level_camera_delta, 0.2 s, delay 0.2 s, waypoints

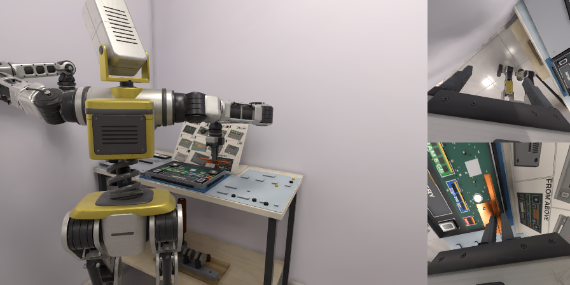R 14 342 1231, 0 100 0, 47 0 88, 11. L -628 133 1094, 0 100 0, 98 0 19, 110. Base. Camera 427, 1 20 98, 100 -3 0

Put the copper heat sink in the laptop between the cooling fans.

R405516534501501500496 L499500499500500500500 B500500500
